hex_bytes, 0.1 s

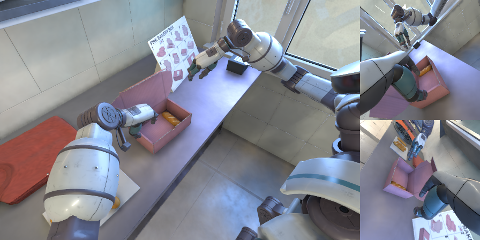R 99 536 772, -28 93 24, -86 -13 -49, 22, tips 22 29 153, 23 87 155, 8 54 93. L -108 599 509, 3 95 30, -66 25 -71, 36, tips 21 -19 153, 21 -96 154, 9 -54 92. Camera 738, 3 73 68, 100 -4 0

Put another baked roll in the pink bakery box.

800801800800800800D1D80080080080080080080080080083E95679E7AF81E7E9B2D800800800800800800800800800
